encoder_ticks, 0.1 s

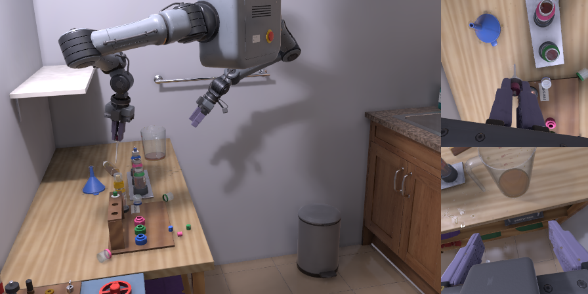R joints 0 65 -38 117 -25 -21 53, 404 -240 173, 48 43 -77, 67 -74 0, 94. L joints 73 67 -97 131 -72 -31 -96, 351 294 250, 21 3 -98, -89 -41 -21, 13. Torso joints 655. Base. Camera -843 1400 717, 53 -79 -31, -84 -55 -3
2045,2785,1615,3374,1767,1813,2650,94,2878,2813,946,3543,1228,1691,958,13,655,0,0,2048

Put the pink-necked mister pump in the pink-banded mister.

2046,2783,1615,3370,1767,1814,2648,94,2923,2688,924,3485,1201,1752,952,10,657,0,0,2048
